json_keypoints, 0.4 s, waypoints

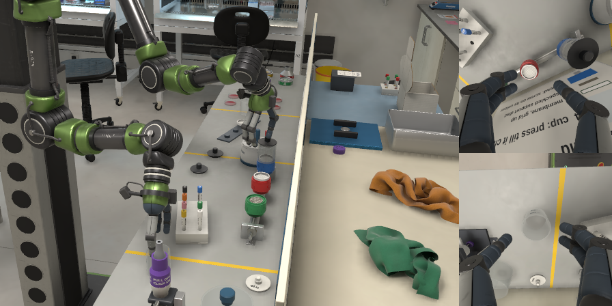R 387 -375 916, 0 0 -100, -7 100 0, 73, tips 0 -46 146, 12 45 147, -12 44 147. L 576 11 1030, 1 0 -100, 55 83 1, 56, tips 0 37 145, 12 -36 147, -12 -36 146. Base. Camera 707 -1334 1622, -14 89 -43, 98 18 3
{"right": {"points": [387.7, -375.4, 1036.4, 390.7, -421.5, 916.2, 384.0, -328.4, 916.6], "thumb": [0.0, -46.0, 145.7], "index": [11.5, 44.7, 146.6], "middle": [-11.5, 44.3, 147.0]}, "left": {"points": [574.9, 10.8, 1150.4, 597.0, 43.1, 1030.7, 554.9, -20.5, 1030.1], "thumb": [0.0, 37.4, 145.5], "index": [11.5, -36.0, 146.6], "middle": [-11.5, -36.0, 146.4]}, "base": [0.0, 0.0, 0.000]}

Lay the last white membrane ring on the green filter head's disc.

{"right": {"points": [387.7, -375.0, 1036.5, 390.8, -421.4, 916.4, 384.0, -327.9, 916.7], "thumb": [0.0, -46.3, 145.7], "index": [11.5, 45.0, 146.5], "middle": [-11.5, 44.7, 147.0]}, "left": {"points": [525.5, 101.3, 1166.3, 546.4, 134.5, 1046.7, 505.5, 69.9, 1046.0], "thumb": [0.0, 37.7, 145.5], "index": [11.5, -36.8, 146.7], "middle": [-11.5, -36.4, 146.4]}, "base": [-0.2, -0.1, 0.000]}
